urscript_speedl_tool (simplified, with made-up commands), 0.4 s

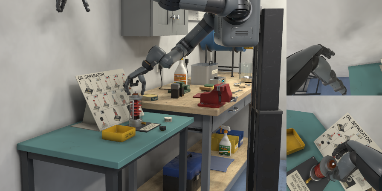R -39 324 1930, 0 100 0, -99 0 11, 52, tips 17 13 123, 27 81 124, 6 81 125, -13 41 66. L -299 -78 1692, 0 100 -2, 100 0 -2, 96, tips 17 13 122, 29 -106 123, 6 -107 125, -18 -107 121. Base. Camera 502, 0 17 98, 100 0 0

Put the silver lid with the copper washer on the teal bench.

right: speedl(in_tool([-0.001, -0.001, 0.012, 0.00, 0.00, 0.01]), a=5)
right: rq_move(121)
right: set_thumb([0.000, 0.008, 0.000])
right: set_index([-0.002, -0.009, -0.001])
right: set_middle([0.000, -0.008, -0.001])
right: set_ring([0.000, 0.000, 0.000])
left: speedl(in_tool([0.000, 0.000, 0.000, 0.00, 0.00, 0.00]), a=5)
left: rq_move(0)
left: set_thumb([0.000, 0.000, 0.000])
left: set_index([0.000, 0.000, 0.000])
left: set_middle([0.000, 0.000, 0.000])
left: set_ring([0.000, 0.000, 0.000])
set_base([0.000, 0.000, 0.000])
